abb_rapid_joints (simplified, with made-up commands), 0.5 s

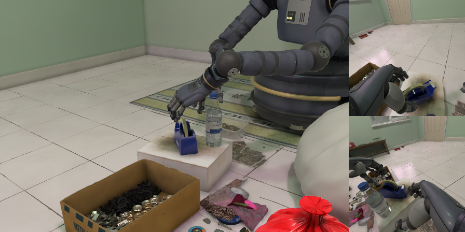R joints 42 19 -67 97 2 -58 116, 582 66 206, 28 69 -67, 92 -38 0, 76, tips 15 1 124, 21 92 125, 4 92 125, -12 92 122, -28 94 107. L joints 58 17 -24 44 62 -67 -12, 724 177 228, -14 -42 -90, -95 32 0, 64, tips 15 -7 124, 21 -86 125, 4 -86 126, -13 -87 122, -28 -89 109. Torso joints 28. Camera 1215 1123 622, -40 -85 -36, -90 44 -4
T_ROB_R: MoveAbsJ [42.0,19.0,-67.4,97.4,1.8,-57.5,116.3], v10, fine, tool0;
T_ROB_R: g_MoveTo 75.9;
T_ROB_R: Set_thumb [15.2,1.2,124.4];
T_ROB_R: Set_index [20.7,92.2,125.5];
T_ROB_R: Set_middle [4.3,92.0,125.5];
T_ROB_R: Set_ring [-12.4,92.5,121.7];
T_ROB_R: Set_little [-28.0,94.0,107.2];
T_ROB_L: MoveAbsJ [57.5,17.0,-23.9,43.7,62.4,-66.7,-11.7], v10, fine, tool0;
T_ROB_L: g_MoveTo 64.0;
T_ROB_L: Set_thumb [14.9,-7.2,124.2];
T_ROB_L: Set_index [20.9,-86.4,125.5];
T_ROB_L: Set_middle [4.1,-86.0,125.5];
T_ROB_L: Set_ring [-13.0,-86.8,121.7];
T_ROB_L: Set_little [-27.7,-89.0,109.3];
Set_torso [27.8];

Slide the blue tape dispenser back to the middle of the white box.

T_ROB_R: g_MoveTo 76.2;
T_ROB_R: Set_thumb [15.1,0.9,124.3];
T_ROB_R: Set_index [20.8,92.3,125.6];
T_ROB_R: Set_middle [4.3,91.9,125.5];
T_ROB_R: Set_ring [-12.3,92.4,121.7];
T_ROB_R: Set_little [-27.9,94.9,107.0];
T_ROB_L: MoveAbsJ [61.8,20.0,-17.9,38.4,70.4,-75.1,-14.6], v150, fine, tool0;
T_ROB_L: Set_thumb [15.0,-6.7,124.4];
T_ROB_L: Set_index [20.6,-86.5,125.5];
T_ROB_L: Set_middle [4.2,-85.8,125.5];
T_ROB_L: Set_ring [-13.0,-86.4,121.7];
T_ROB_L: Set_little [-27.6,-88.2,109.4];
